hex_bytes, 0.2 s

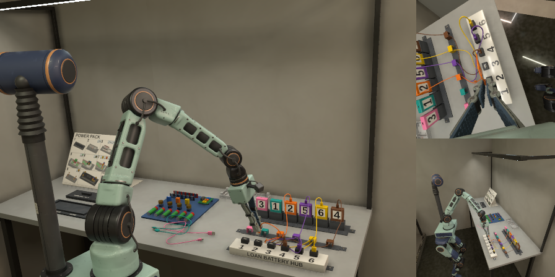R 132 684 1339, 30 95 6, -48 21 -85, 6. Base. Camera 1644, -2 26 97, 100 6 0

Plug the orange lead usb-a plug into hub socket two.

800800800800800800FF9800800800
